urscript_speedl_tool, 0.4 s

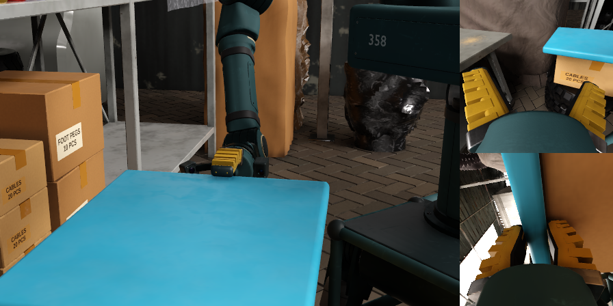R -11 311 894, -19 0 -98, 0 100 0, 27. L 353 213 486, -97 15 -19, -15 19 97, 87. Camera 886, 0 28 96, 100 0 0

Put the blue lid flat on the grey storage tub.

speedl(in_tool([0.001, 0.000, -0.059, 0.00, 0.00, 0.00]), a=5) # right
rq_move(238) # right
speedl(in_tool([0.000, 0.000, 0.000, 0.00, 0.00, 0.00]), a=5) # left
rq_move(1) # left
